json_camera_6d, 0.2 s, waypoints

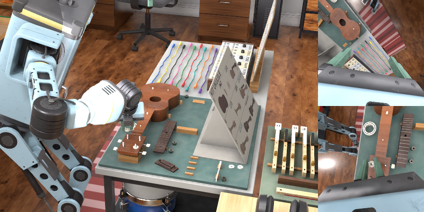R -112 71 1820, -6 54 84, 99 -4 10, 18. L -59 -443 2127, -1 87 49, -39 -46 80, 110. Base. Camera 1878, 1 -87 -49
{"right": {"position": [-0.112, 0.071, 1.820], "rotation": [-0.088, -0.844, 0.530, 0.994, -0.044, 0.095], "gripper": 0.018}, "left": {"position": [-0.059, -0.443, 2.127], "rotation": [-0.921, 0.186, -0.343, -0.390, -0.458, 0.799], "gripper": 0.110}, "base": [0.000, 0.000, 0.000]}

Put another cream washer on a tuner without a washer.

{"right": {"position": [-0.112, 0.080, 1.825], "rotation": [-0.087, -0.844, 0.530, 0.995, -0.044, 0.094], "gripper": 0.000}, "left": {"position": [-0.059, -0.443, 2.127], "rotation": [-0.921, 0.186, -0.343, -0.390, -0.458, 0.799], "gripper": 0.110}, "base": [0.000, 0.000, 0.000]}
